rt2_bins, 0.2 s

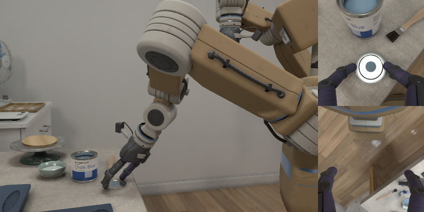R 280 50 284, 0 0 -100, 0 100 0, 126, tips 0 -74 146, 0 74 147. L 498 290 15, 58 1 -82, 0 -100 -1, 51, tips 0 32 146, 0 -36 146. Camera 37 839 308, 51 -85 -13, -86 -52 2

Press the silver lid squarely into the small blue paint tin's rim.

0 128 128 128 128 128 128 0 128 128 128 128 128 128 128 128 132 128 128 128 183 128 127 128 128 130 127
